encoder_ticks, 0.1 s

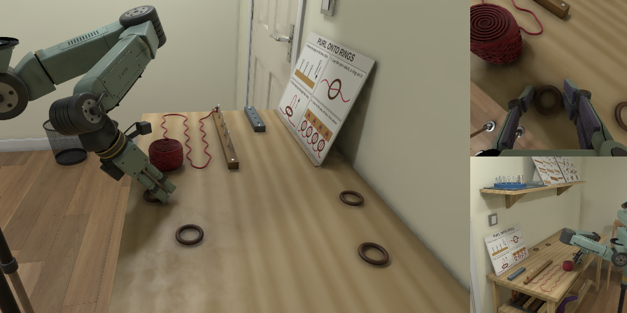R joints 2 109 92 138 99 100 -152, 462 -298 24, 55 3 -84, 20 -98 10, 53. Torso joints 585. Base. Camera 221 -908 462, 53 70 -49, 81 -59 4
2071,3292,3099,3622,3174,3191,315,53,585,0,0,2048

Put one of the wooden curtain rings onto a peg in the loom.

2049,3316,3036,3613,3120,3211,348,52,585,0,0,2048
